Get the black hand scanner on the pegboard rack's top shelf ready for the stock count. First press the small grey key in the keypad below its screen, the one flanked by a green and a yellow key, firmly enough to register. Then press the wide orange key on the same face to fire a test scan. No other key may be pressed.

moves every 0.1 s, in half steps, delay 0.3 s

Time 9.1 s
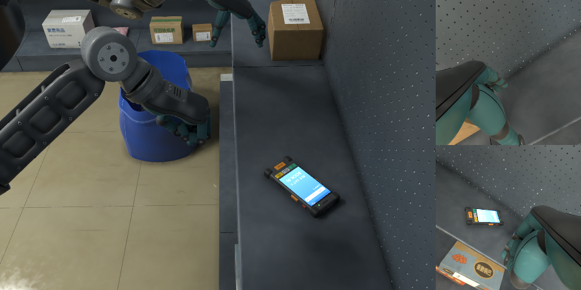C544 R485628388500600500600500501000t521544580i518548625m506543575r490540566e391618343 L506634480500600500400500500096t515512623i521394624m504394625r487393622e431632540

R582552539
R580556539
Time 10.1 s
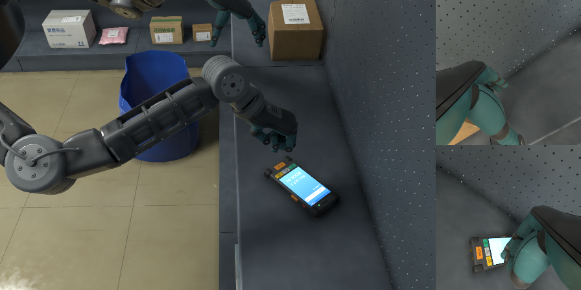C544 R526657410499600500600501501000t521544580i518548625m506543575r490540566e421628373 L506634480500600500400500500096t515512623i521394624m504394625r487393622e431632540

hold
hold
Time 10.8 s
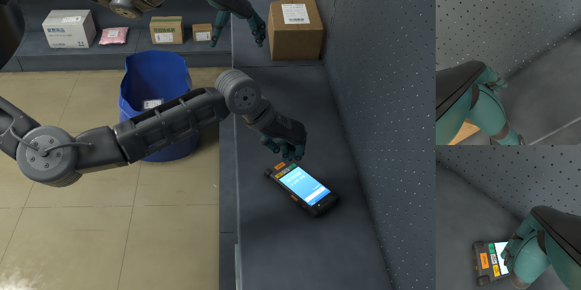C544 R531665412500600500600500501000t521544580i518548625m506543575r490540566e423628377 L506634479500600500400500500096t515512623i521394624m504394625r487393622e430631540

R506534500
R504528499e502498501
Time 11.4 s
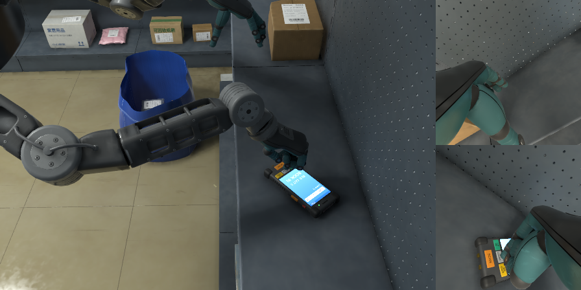C544 R533673412500600500600500501000t521544580i518548625m506543575r490540566e423629379 L506634480500600500400500500096t515512623i521394624m504394625r487393622e431631540

hold
R495510503499500502500i499502501
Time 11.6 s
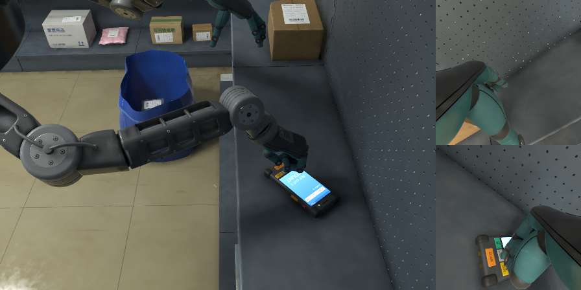C544 R533675411501600500600499501000t521544580i518548625m506543575r490540566e423629378 L506634479500600500400500500096t515512623i521394624m504394625r487393622e431632540

Ri499503501
R496508501
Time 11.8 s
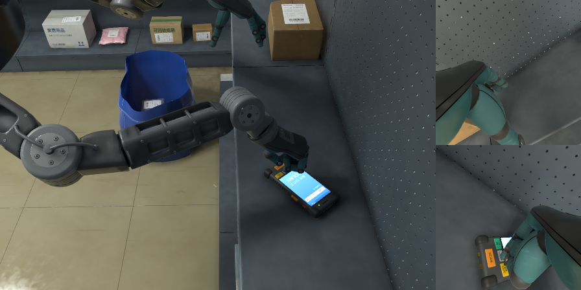C544 R533675411501600500600499501000t521544580i518546624m506543575r490540566e423629379 L506634479500600500400500500096t515512623i521394624m504394625r487393622e431631540

R496498501
R495488503i499503501
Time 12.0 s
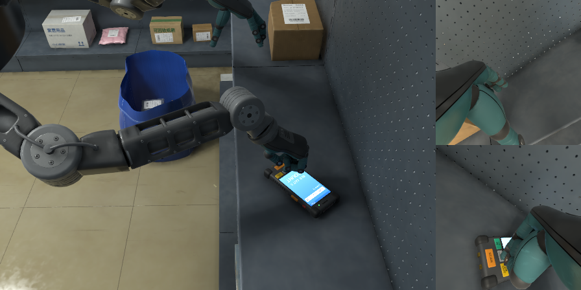C544 R533675412501600500600499501000t521544580i517546624m506543575r490540566e423629379 L506634479500600500400500500096t515512623i521394624m504394625r487393622e431631540

R494482506
R491482514i499500500
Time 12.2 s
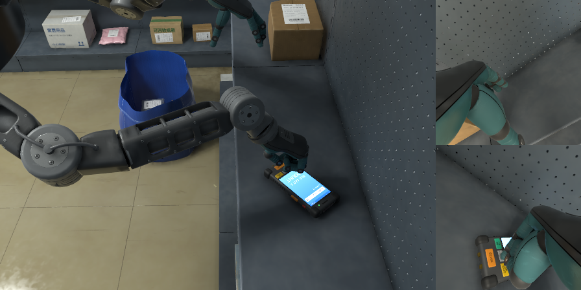C544 R533675412501600500600499501000t521544580i517547624m506543575r490540566e423629379 L506634479500600500400500500096t515512623i521394624m504394625r487393622e431632540

R488492517i500499500
R486504518
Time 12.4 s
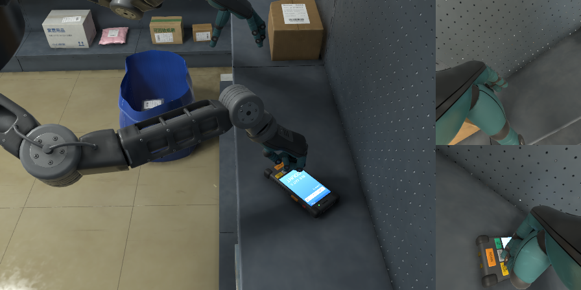C544 R533673412500600500600500501000t521544580i517549625m506543575r490540566e423629378 L506634480500600500400500500096t515512623i521394624m504394625r487393622e431632540

R490514511i500499500
R497518503
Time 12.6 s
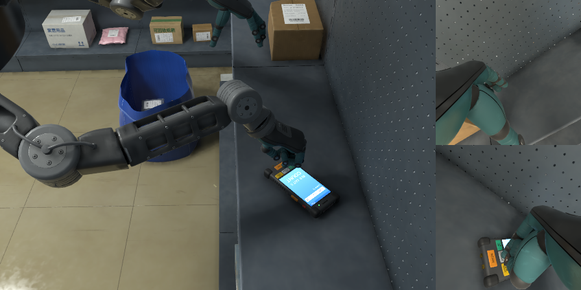C544 R532672414500600500600500501000t521544580i517549625m506543575r490540566e423628378 L506634479500600500400500500096t515512623i521394624m504394625r487393622e431632540

R500518500
R500516500
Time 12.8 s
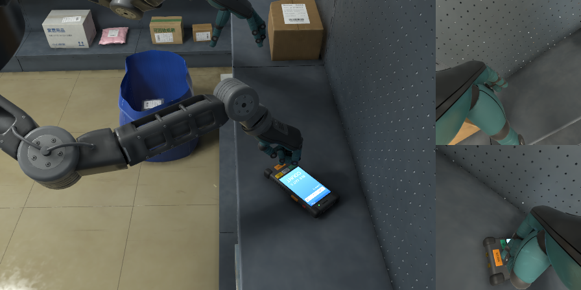C544 R530673415500600500600500501000t521544580i517548625m506543575r490540566e423629377 L506634479500600500400500500096t515512623i521394624m504394625r487393622e431631540

hold
hold
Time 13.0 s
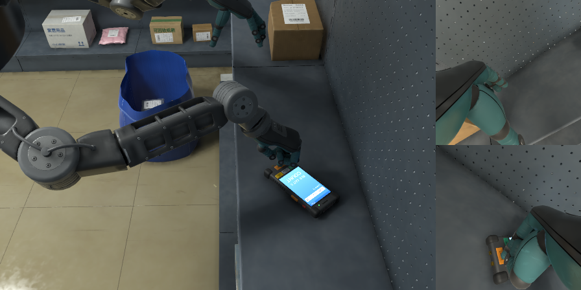C544 R530675415500600500600500501000t521544580i517547624m506543575r490540566e422630377 L506634480500600500400500500096t515512623i521394624m504394625r487393622e431631540

R496510501
hold
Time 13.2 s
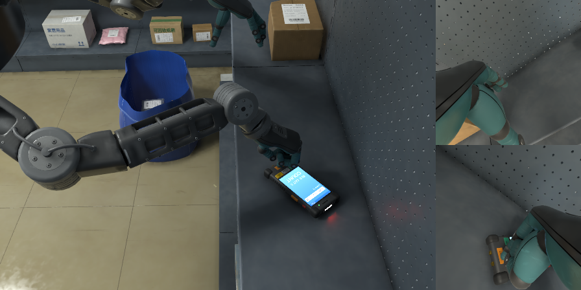C544 R530675415501600500600499501000t521544580i518546624m506543575r490540566e422630377 L506634479500600500400500500096t515512623i521394624m504394625r487393622e431631540

R496506501i499503501
R497488501i499504501
R496464501
R492434499
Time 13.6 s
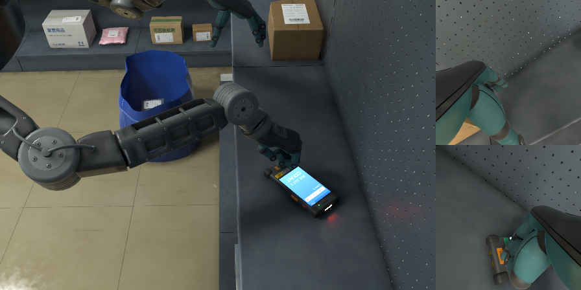C544 R530675415501600500600499501000t521544580i518546624m506543575r490540566e422630377 L506634479500600500400500500096t515512623i521394624m504394625r487393622e431632540

R482414498i500502501
R460408502i500502501
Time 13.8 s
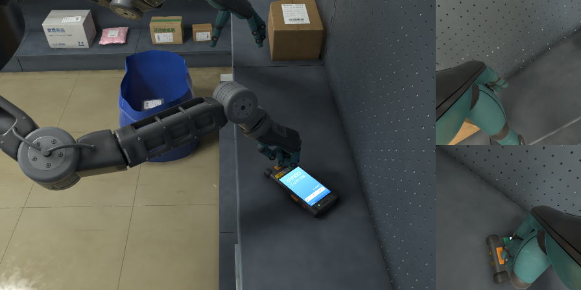C544 R530673416500600500600500501000t521544580i517547624m506543575r490540566e422630377 L506634480500600500400500500096t515512623i521394624m504394625r487393622e431632540

R439416501i500501500e476486457
R420428499e467492452
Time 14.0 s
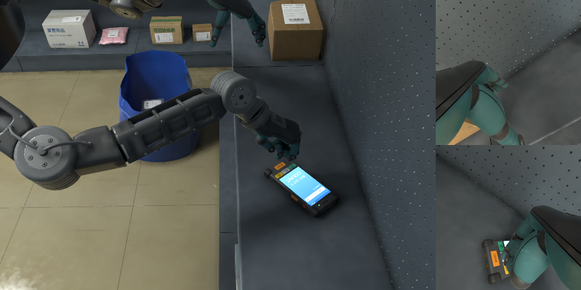C544 R529665415500600500600500501000t521544580i517547624m506543575r490540566e422627376 L506634480500600500400500500096t515512623i521394624m504394625r487393622e431632540

R413440501
R420458501
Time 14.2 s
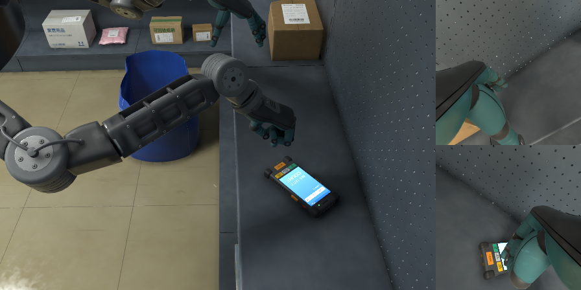C544 R524656415501600500600499501000t521544580i517548625m506543575r490540566e421625372 L506634480500600500400500500096t515512623i521394624m504394625r487393622e431631540

R437476501
R464490501i500502501
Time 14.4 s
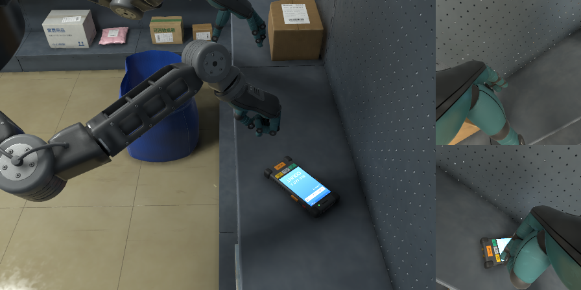C544 R515648415501600500600499501000t521544580i518546624m506543575r490540566e418624366 L506634480500600500400500500096t515512623i521394624m504394625r487393622e431632540

hold
hold
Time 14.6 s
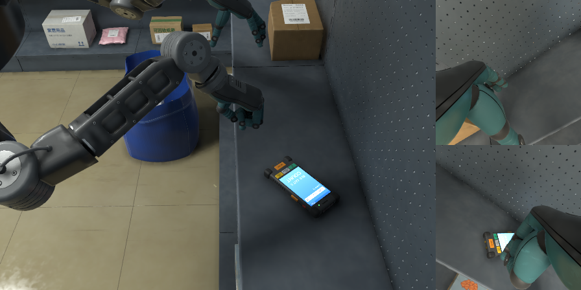C544 R507644415501600500600499501000t521544580i518546624m506543575r490540566e414623361 L506634479500600500400500500096t515512623i521394624m504394625r487393622e431632540

hold
hold
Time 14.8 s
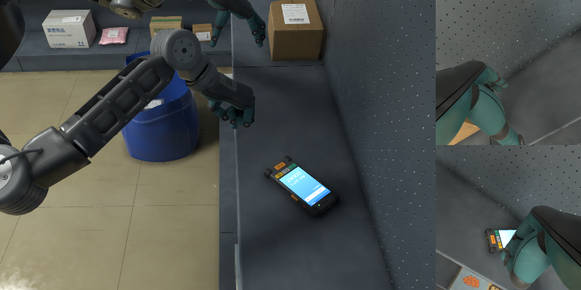C544 R504644415501600500600499501000t521544580i518546624m506543575r490540566e412622359 L506634479500600500400500500096t515512623i521394624m504394625r487393622e431632540

hold
hold
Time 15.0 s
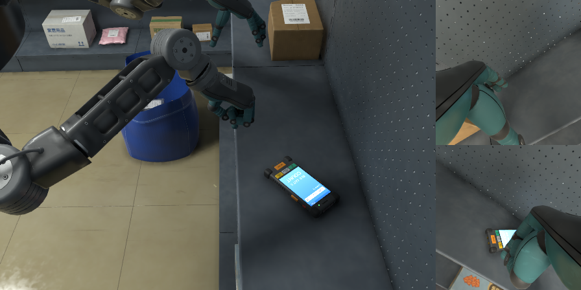C544 R504644415500600500600500501000t521544580i518548625m506543575r490540566e412622359 L506634480500600500400500500096t515512623i521394624m504394625r487393622e431632540

hold
hold
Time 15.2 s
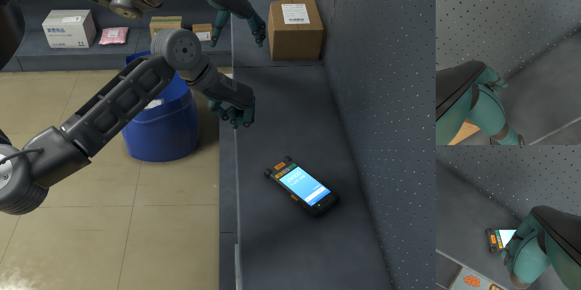C544 R504644415500600500600500501000t521544580i518548625m506543575r490540566e412622359 L506634479500600500400500500096t515512623i521394624m504394625r487393622e431632540

hold
hold
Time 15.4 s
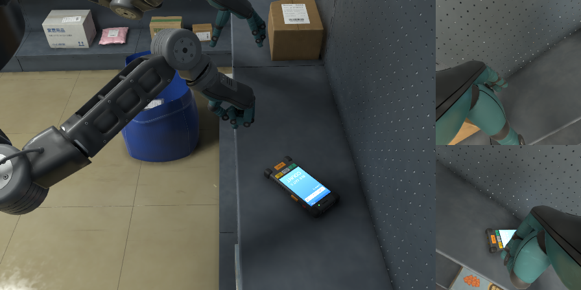C544 R504644415500600500600500501000t521544580i518548625m506543575r490540566e412622359 L506634479500600500400500500096t515512623i521394624m504394625r487393622e431632540

hold
hold
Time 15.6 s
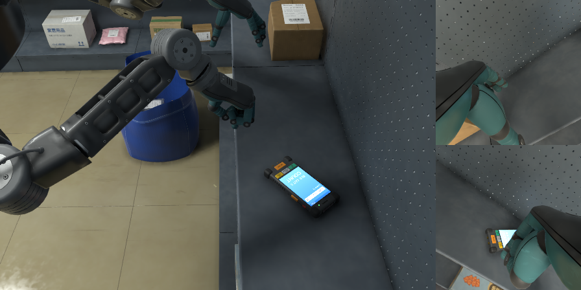C544 R504644415500600500600500501000t521544580i518548625m506543575r490540566e412622359 L506634479500600500400500500096t515512623i521394624m504394625r487393622e431632540

done
